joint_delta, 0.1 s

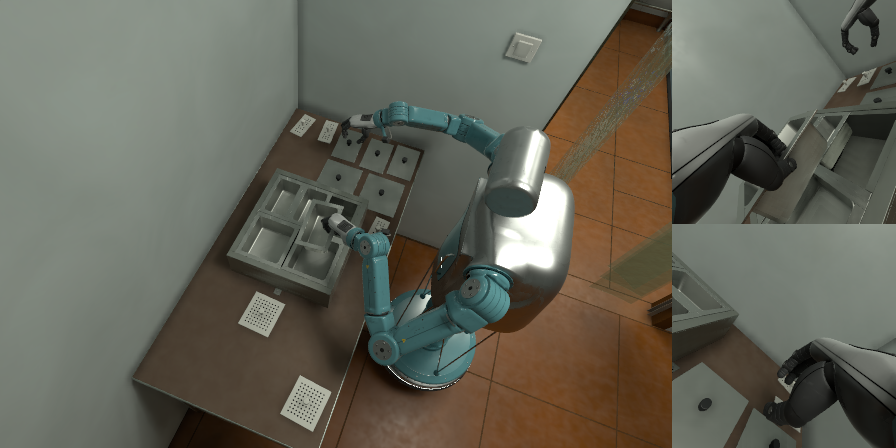R joints 40 51 -28 104 37 -65 32, 579 -340 208, 21 0 -98, 98 0 21, 39, tips 15 19 124, 21 74 125, 4 74 125. L joints 39 28 -40 125 18 -75 32, 503 80 229, 32 -14 -93, -85 38 -36, 0, tips 20 -45 120, 19 -58 122, 5 -52 117. Torso joints 334. Base. Camera 328 754 1426, 12 -50 -86, -93 -35 7

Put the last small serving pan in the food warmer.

R499500500500500501500499t500500500i501500500m500500500 L490418434496378483528501t499468478i500519490m501514491 B500500500
